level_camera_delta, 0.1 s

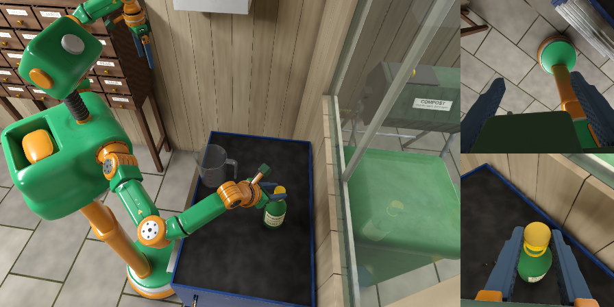R 137 751 437, 64 64 42, 54 1 -84, 32. L -315 588 898, 0 100 0, 59 0 -81, 80. Camera 976, -1 79 61, 100 1 0

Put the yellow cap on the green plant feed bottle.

R499505500500500500490 L500500500
